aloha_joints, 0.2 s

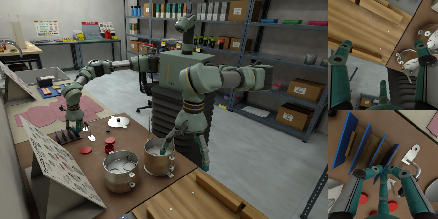R joints 84 47 -98 79 -129 100 18, 549 -378 896, -4 -14 -99, -96 27 0, 0, tips 0 -10 147, 6 4 146, -6 4 147. L joints 110 43 -104 73 -115 116 -61, 574 336 1110, 0 0 -100, 62 -79 0, 142, tips 0 81 147, 70 -41 147, -71 -41 147. Torso joints 403. Base. Camera 1037 555 1499, -74 -51 -43, -58 81 4
[1.922, 0.751, -1.807, 1.279, -2.007, 2.022, -1.070, 1.00, 0.000, 0.081, 0.147, 0.070, -0.041, 0.147, -0.071, -0.041, 0.147, 1.463, 0.828, -1.702, 1.386, -2.245, 1.749, 0.316, 0.00, 0.000, -0.010, 0.147, 0.006, 0.004, 0.146, -0.006, 0.004, 0.147, 0.403, 0.000, 0.000, 0.000]

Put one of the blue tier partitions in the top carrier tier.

[1.922, 0.752, -1.807, 1.280, -2.007, 2.022, -1.070, 1.00, 0.000, 0.081, 0.147, 0.070, -0.041, 0.147, -0.071, -0.041, 0.147, 1.503, 0.837, -1.708, 1.404, -2.241, 1.786, 0.301, 0.05, 0.000, 0.006, 0.138, -0.012, -0.007, 0.134, 0.012, -0.007, 0.133, 0.403, 0.000, 0.000, 0.000]
